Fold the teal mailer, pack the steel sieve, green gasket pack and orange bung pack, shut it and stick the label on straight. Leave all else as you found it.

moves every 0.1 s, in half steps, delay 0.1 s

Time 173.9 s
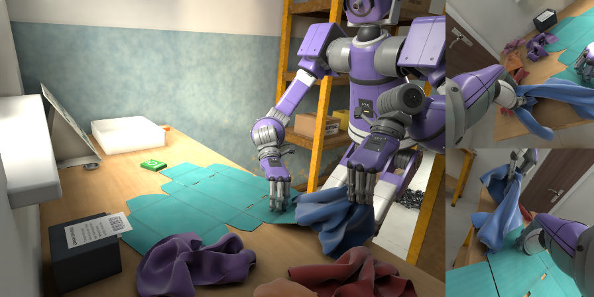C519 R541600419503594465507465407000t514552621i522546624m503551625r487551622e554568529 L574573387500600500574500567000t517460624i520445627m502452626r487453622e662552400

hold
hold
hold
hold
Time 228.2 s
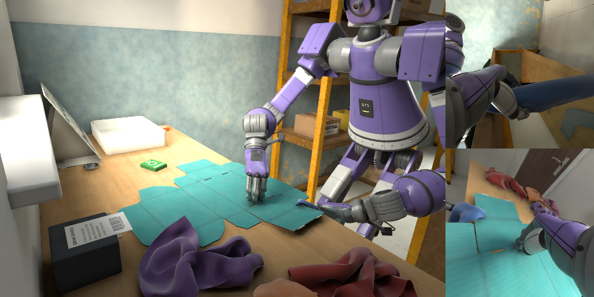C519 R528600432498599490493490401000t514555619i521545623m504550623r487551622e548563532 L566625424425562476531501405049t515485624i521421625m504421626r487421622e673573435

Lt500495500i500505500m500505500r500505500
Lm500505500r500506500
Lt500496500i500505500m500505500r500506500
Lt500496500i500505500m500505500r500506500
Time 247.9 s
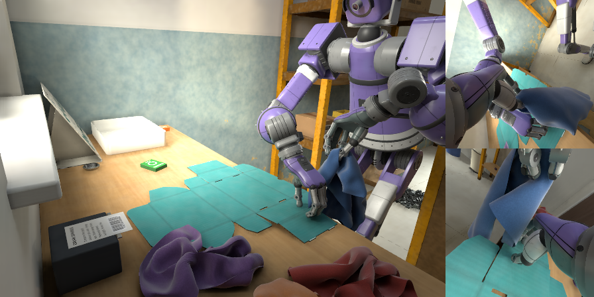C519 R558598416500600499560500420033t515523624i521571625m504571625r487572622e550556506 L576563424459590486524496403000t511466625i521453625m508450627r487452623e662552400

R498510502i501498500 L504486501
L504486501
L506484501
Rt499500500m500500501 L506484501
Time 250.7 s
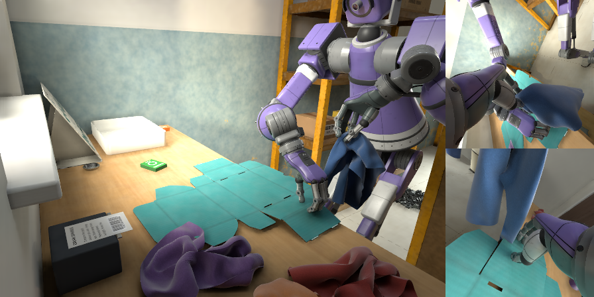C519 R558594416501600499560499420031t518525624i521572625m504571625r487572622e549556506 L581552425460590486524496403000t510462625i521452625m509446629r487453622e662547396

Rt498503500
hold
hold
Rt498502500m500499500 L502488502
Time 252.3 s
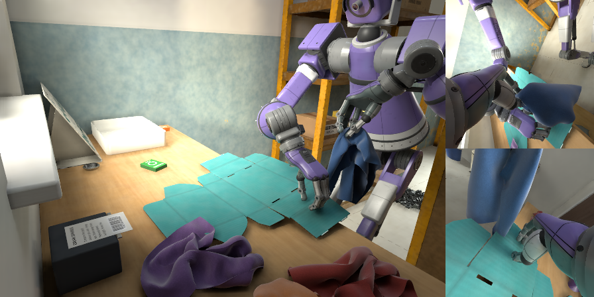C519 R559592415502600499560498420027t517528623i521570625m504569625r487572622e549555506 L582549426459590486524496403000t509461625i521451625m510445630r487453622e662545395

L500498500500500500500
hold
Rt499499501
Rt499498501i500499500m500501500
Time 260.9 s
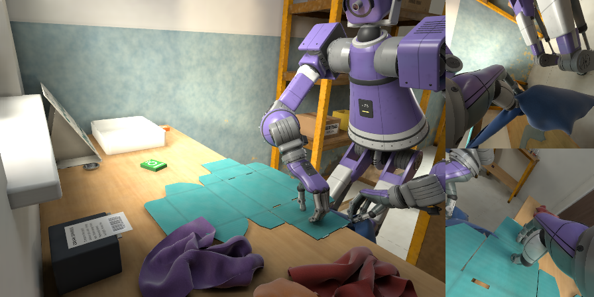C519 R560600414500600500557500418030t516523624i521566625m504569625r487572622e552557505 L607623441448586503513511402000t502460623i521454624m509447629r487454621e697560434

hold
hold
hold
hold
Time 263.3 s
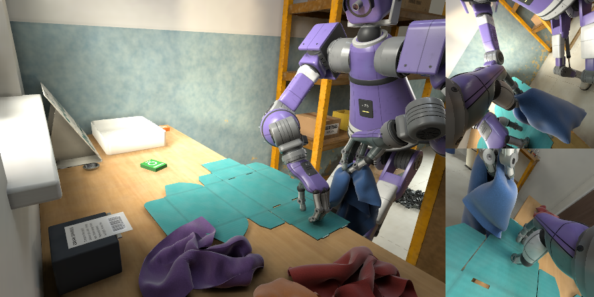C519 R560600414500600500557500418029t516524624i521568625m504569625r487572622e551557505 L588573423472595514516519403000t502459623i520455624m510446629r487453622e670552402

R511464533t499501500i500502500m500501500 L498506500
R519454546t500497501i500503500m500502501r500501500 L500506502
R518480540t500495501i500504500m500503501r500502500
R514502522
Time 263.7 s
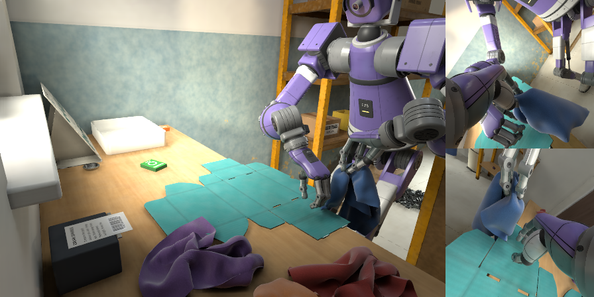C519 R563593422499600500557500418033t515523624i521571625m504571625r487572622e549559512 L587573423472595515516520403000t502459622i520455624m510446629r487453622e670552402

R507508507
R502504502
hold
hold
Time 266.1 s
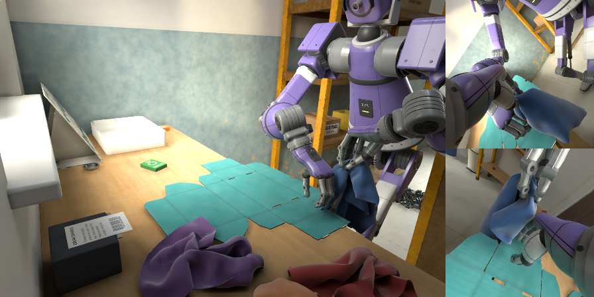C519 R565593422500600500556500417037t515521625i521573625m504572626r487574622e550559512 L584569420472595513517519403000t502459623i520455624m510446629r487453622e666551400

R502498498 L493492495
R502498498 L495492495
R504498497 L495492495500500502500
R503498495 L495492495
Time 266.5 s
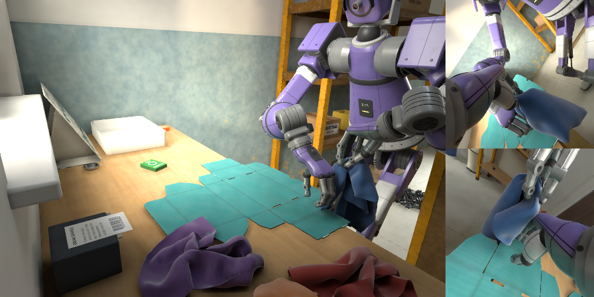C519 R565593421500600500556500417037t515521625i521573625m504572626r487574622e550559511 L583567419471595513517519403000t502459622i520455624m510446629r487453622e664550399

L493492495
R502498498 L493492495
R502498498 L493490495
L497490496
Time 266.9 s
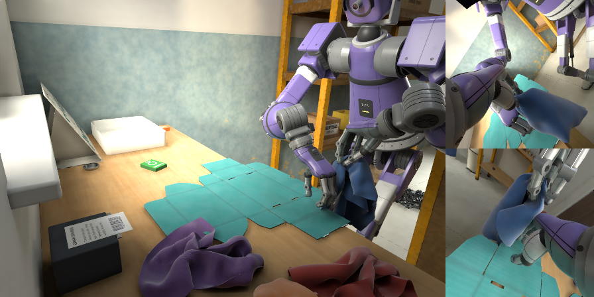C519 R566592420500600500556500417037t515521625i521573625m504572626r487574622e550559510 L582566418471595514517519403000t502459622i520455624m510446629r487453622e663550399

L500490498
L500488500
R498500502 L500488500
L500488500
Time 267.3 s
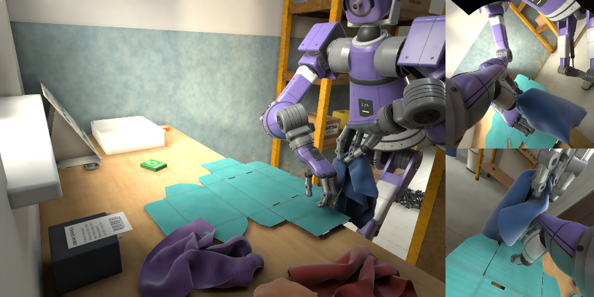C519 R566592420500600500556500417037t515521625i521573625m504572626r487574622e550559510 L582563418471595514517519403000t502459622i520455624m510446629r487453622e662549398

R498500502 L502488500
L502488502
L502488502
R500500502 L500488500
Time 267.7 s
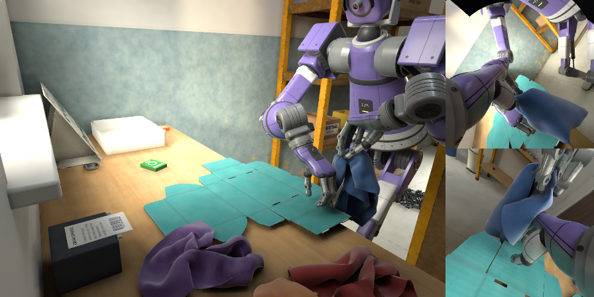C519 R565592421500600500556500417037t515521625i521573625m504572626r487574622e550559511 L582561418471595514517519403000t502459622i520455624m510446629r487453622e662548397

R498500502 L500488500
L500488500
R498500502 L500488502
L502488502
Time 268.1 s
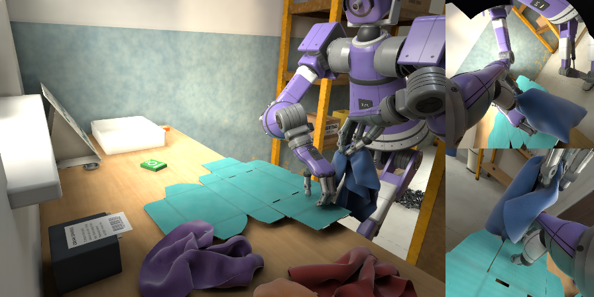C519 R565592421500600500556500417037t515521625i521573625m504572626r487574622e550559511 L582558418471595513517519403000t502459622i520455624m510446629r487453622e661548397

L502488500
L500488500
R498500502 L500488500
L500488502
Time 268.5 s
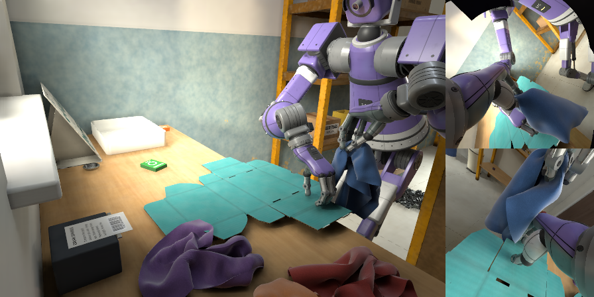C519 R565592421500600500556500417037t515521625i521573625m504572626r487574622e550559511 L582556418471595514517519403000t502459622i520455624m510446629r487453622e661547396

L500488502
R500502502 L502488500
R500502502500500500500 L502486500
L502486500
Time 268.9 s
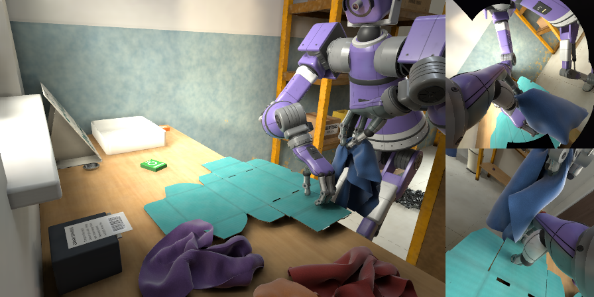C519 R565592422500600500556500417037t515521625i521573625m504572626r487574622e550559512 L582554418471595513517519403000t502459622i520456623m510446629r487453622e660546395

L500486500
R498504502 L500486500
L502486502
L502484502
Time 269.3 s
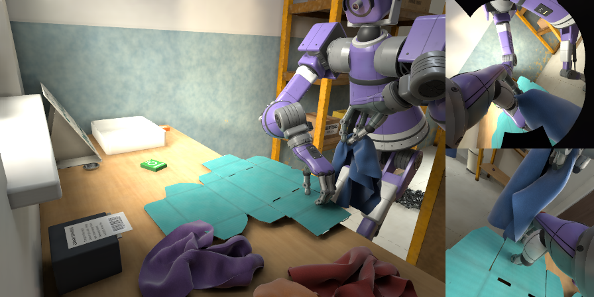C519 R565592422500600500556500417037t515521625i521573625m504572626r487574622e550559512 L583551419471595513517519403000t502458622i520456623m510446629r487453622e660545395

L502484500
L502484500
L502484500
Ri499499501 L502482500
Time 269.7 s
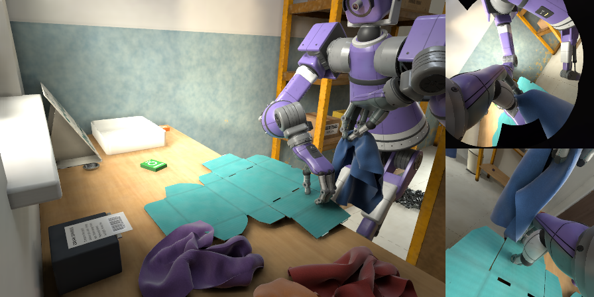C519 R565591422501600500556499417037t515521625i521573625m504572626r487574622e550559512 L583549419472595513517519403000t501457622i520456623m510446629r487453622e659544394

Rt499500500 L502482500
Rt499499499i499498500 L502480500
L502480500
R497514505 L502480500
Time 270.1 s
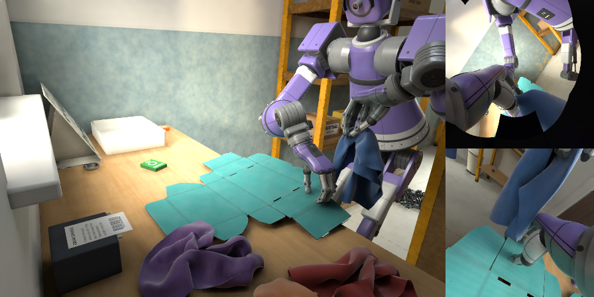C519 R565590421501600499556499417037t515521624i521574625m504572626r487574622e549559512 L583547419472595513517519403000t501457622i520456623m510446629r487453622e658543393

L502478498
L504478497
R500500500500500500500t499499501i500497500 L500502500500500500500
L500504500500500502500
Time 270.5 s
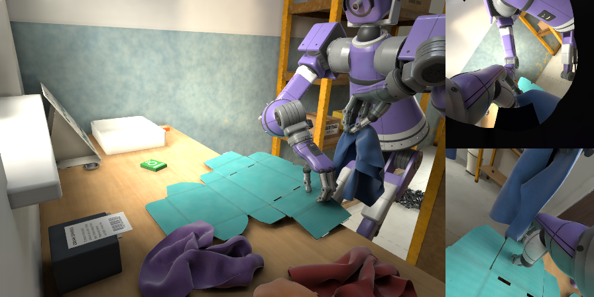C519 R565589421502600498556497417037t515521624i521574625m504572626r487574622e549559512 L583546419472595513517519403000t501457622i520456623m510445629r487453622e658543393

hold
hold
hold
hold
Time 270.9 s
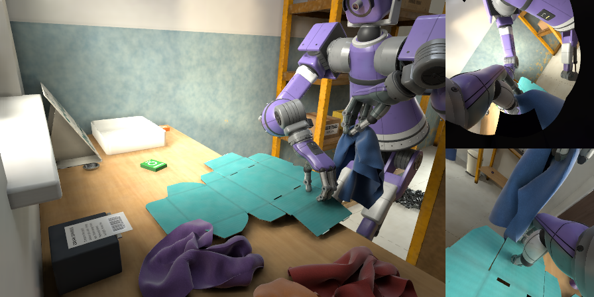C519 R565589421502600498556497417038t515520624i521572625m504572626r487574622e549559511 L583547419472595514517519403000t501457622i520456623m510445629r487453622e658543393

Ri501498500
Rt500501500
hold
hold
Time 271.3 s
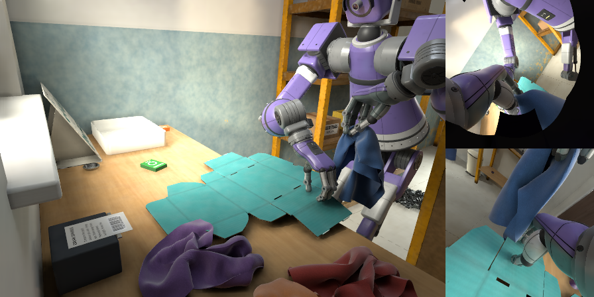C519 R565589421502600498556497417037t515520624i522572625m504572626r487574622e549559511 L583547419472595514517519403000t501457622i520456623m510445629r487453622e658543393

Ri499499500
hold
Rt500501500
hold
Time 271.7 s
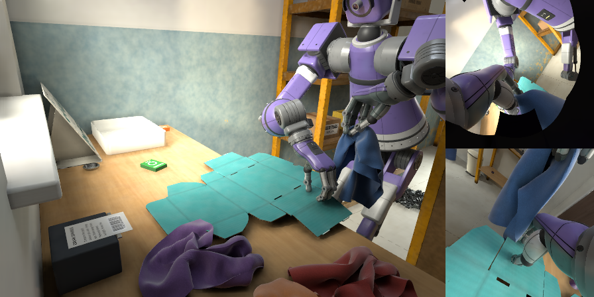C519 R565589421502600498556497417037t514521624i521573625m504572626r487574622e549559511 L583547419472595514517519403000t501457622i520456623m510445629r487453622e658543393

R498510502 L500496498
R498526498503502504500t501501500 L504516499
R499546494505502505500 L508540501
R499548492505504503500 L512548500
R495540493t501502500i500497500m500498500r500498500 L512544500
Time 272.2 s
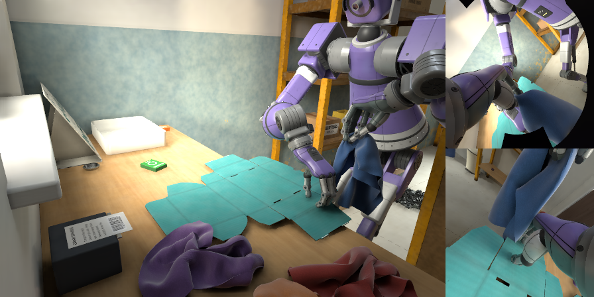C519 R565595420500600500555500417036t515521624i521572625m504572626r487574622e551560511 L584554419471595514517519403000t501457622i520456623m510445629r487453622e662546396

R491524497498506500500t500503500i500498500r500493500 L510538500
R488510502494508499500t501511498i500494499m500496499 L510536498
R481502507485510492500t501521495i499489498m500494498r500494500 L510536498
R477500512478510487500t502529490i499483495m500491497 L510536498
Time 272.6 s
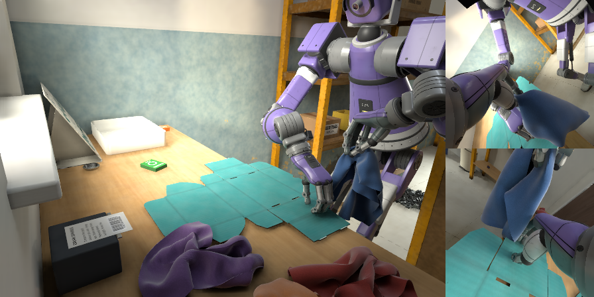C519 R563597419503600494551494414021t516532623i521567625m504568625r487567622e552562514 L586562419471595514517519403000t501457622i520456623m510446629r487453622e667548398

R474496516471512484500t502524491i499485496m500491498r500497500 L510534500
R472494518467512485500t501512496m500493499r500496500 L508536501498500500500
R472498518467512483500t501504499i500494499m500496500r500495500 L508534499
R476500516469510484500t498485507i501505503m500502503 L508528499
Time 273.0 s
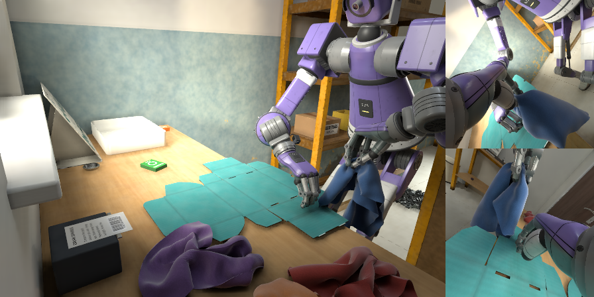C519 R557596422513595472541469414000t516548618i520557623m504559623r487562622e554567526 L588570419471595513517519403000t501457622i520456623m510446629r487453622e670550401

R476504514468510487500t499488506i501502502m500500502r500495500 L510524498500500502500
R476508516468512487500t499492505i500501502m500498502r500495500 L510522498
R476510516468512487500t500501501i500497500m500496500r500494500 L508516499
R476514516466512487500i500496500m500495500r500494500 L508512497498500500500
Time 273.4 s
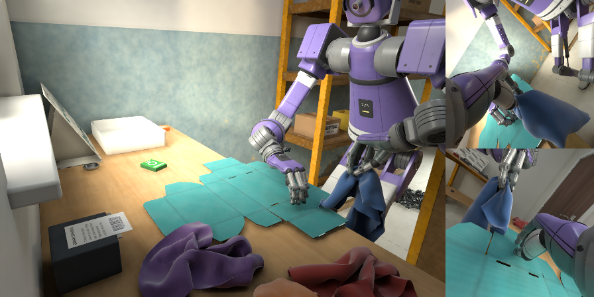C519 R553597425519584449530446422005t515539624i521559625m504558625r487556622e560572535 L590574418470594513517519403000t501457622i520456623m510446629r487453622e673551403

R483512511476510491500t500503501i500495500m500495500r500495500 L506508497
R493506505i500496500m500495500
R500502500498500500500t499502501i500495500m500496500
Rt500503499i500498499m500499499
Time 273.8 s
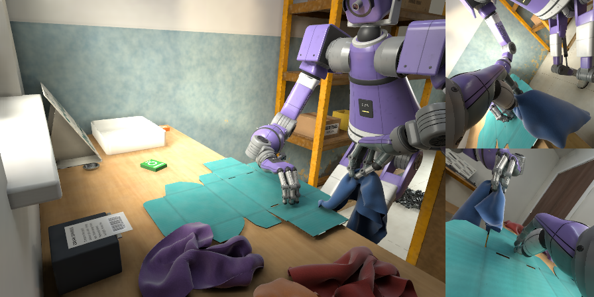C519 R550598426520577440524436427000t516542625i521554626m504552625r487551622e564574537 L591575418470594513517518403000t501457622i520456623m510446629r487453622e674551403

Rt501512495i499493497m500497498
Rt502523490i499487494m500494497
Rt503529485i499482492m500491496
hold
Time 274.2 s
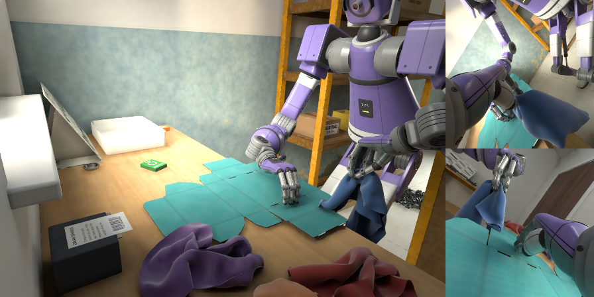C519 R550598426520577440525437427000t514547623i520554625m504550624r487551622e564574537 L591575418470594513517518403000t501457622i520456623m510446629r487453622e674551403

R498500500 L502504500498500502500
R492504501 L510516497492504513500
R486510504 L519530493485508522500
R486510504498502498500 L521540493484510527500
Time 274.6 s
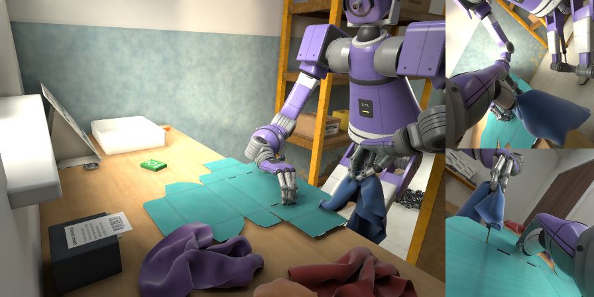C519 R549599426520577440525436427000t513548623i516555625m503550624r487551622e564574537 L592578417462592508513514402000t501457622i520456623m510446629r487453622e679551406

R488510504 L517544493484510529500
L511546494484508529500
R496504501 L510548497486504526500
L508552499488502526500
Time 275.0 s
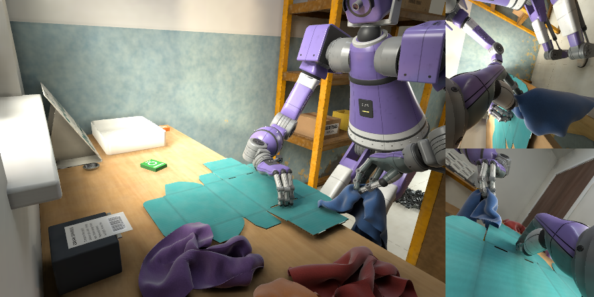C519 R548600426520576439523435427000t513548622i517556626m503550624r487551622e564574537 L595588416444583501505505400000t501457622i520456623m510446629r487453622e687554415

L506554499490502526500
L502560498492500528500
L494566499494498529500
L485574496497496531500
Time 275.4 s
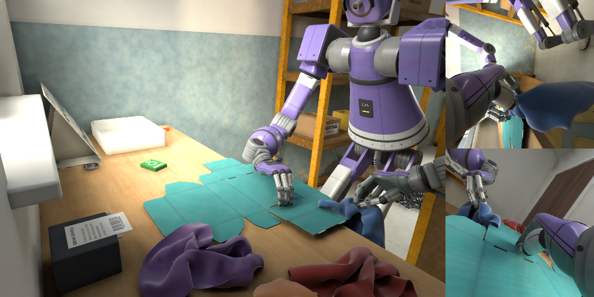C519 R547600427520576439523435427000t513548622i517556626m503550624r487551622e564574537 L594600415428569497505500400000t501457622i520457623m510446629r487453622e691560426

L477572493498496529500
L470554490499496520500
L466534487500498512500
L465514483
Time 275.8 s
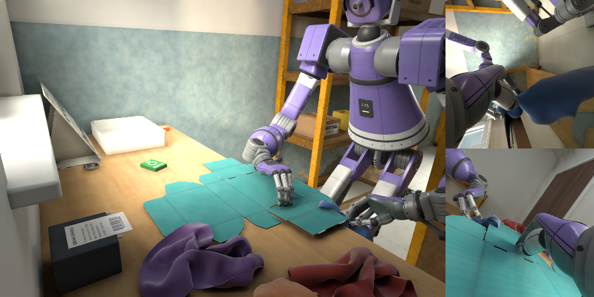C519 R547600427520576439523435427000t513548622i517556626m503550624r487551622e564574537 L588612413418556495507500400000t501457622i520457623m510446629r487453622e684567432

L467506483
L480502489
hold
hold
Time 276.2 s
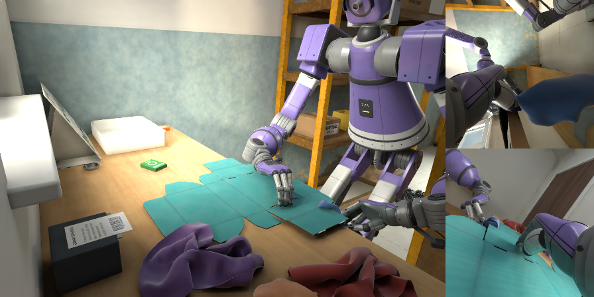C519 R547600427520576439523435427000t513548622i517556626m503550624r487551622e564574537 L583613411417556495507501400000t501457622i520457623m510446629r487453622e680568430

hold
hold
R500506500
R500510500
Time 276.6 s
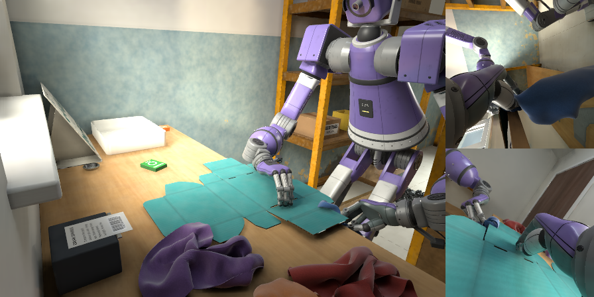C519 R547600427520576439523435427000t513549622i517556626m503550624r487551622e564574537 L584613411417556495507500400000t501457622i520457623m510446629r487453622e680568430

R500516500
R500522500
R500524498t505521489i503480492m502494497r500496500
R502528498t504516493i503483494m502495498
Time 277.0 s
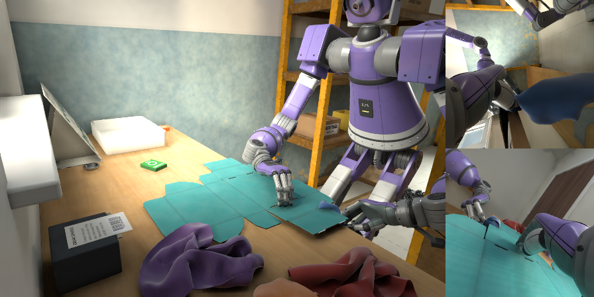C519 R547601427520576438523435428000t514550622i517557626m503551624r487550622e564574536 L584612411417556494507500400000t501457622i520457623m510446629r487453622e680568430

R502530498t503510496i503486495m501496499
Rt501504498i501489496m500497499
Rt501499501i500492498m500498500
hold
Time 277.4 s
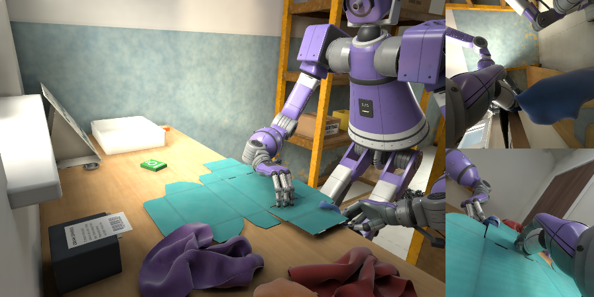C519 R547601427520575437523434429000t515551621i521558627m504552624r487547622e564574536 L584612411417556494507500400000t501457622i520457623m510446629r487453622e680568430

Rt501499501i500491497
R504530497
R504532497
hold
